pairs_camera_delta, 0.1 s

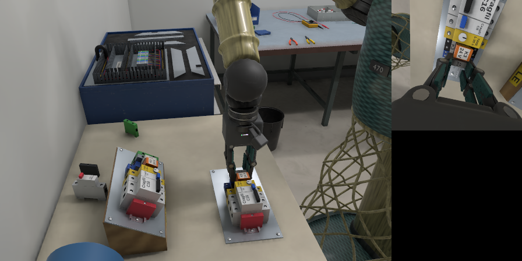R 106 92 746, 3 84 55, -99 8 -7, 27. Base. Camera 553, -2 -84 -55

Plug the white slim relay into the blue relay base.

position x=+1 y=+0 z=+0 rotation rx=+0.1 ry=+0.1 rz=+0.0 grip=+14 | base forward=+0 left=+0 turn_left=+0.0
